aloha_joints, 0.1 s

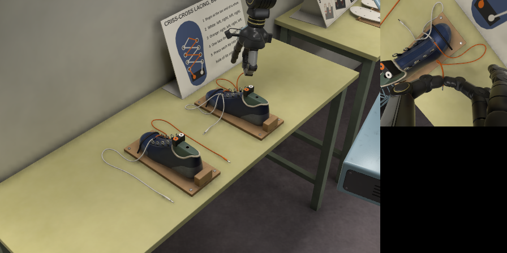R joints 46 63 13 83 -1 42 16, 672 -408 109, 3 21 -98, 58 -80 -16, 0, tips 0 -12 158, 30 107 170, 0 8 160, -30 110 169. Torso joints 693. Base. Camera 60 969 1087, 41 -66 -63, -86 -52 -2
[0.802, 1.092, 0.222, 1.446, -0.016, 0.725, 0.287, 0.00, 0.000, -0.012, 0.158, 0.030, 0.107, 0.170, 0.000, 0.008, 0.160, -0.030, 0.110, 0.169, 0.693, 0.000, 0.000, 0.000]

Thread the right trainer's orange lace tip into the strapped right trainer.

[0.775, 1.144, 0.271, 1.326, -0.038, 0.853, 0.199, 0.00, 0.000, -0.002, 0.152, 0.030, 0.107, 0.170, 0.000, -0.009, 0.149, -0.030, 0.114, 0.166, 0.693, 0.000, 0.000, 0.000]
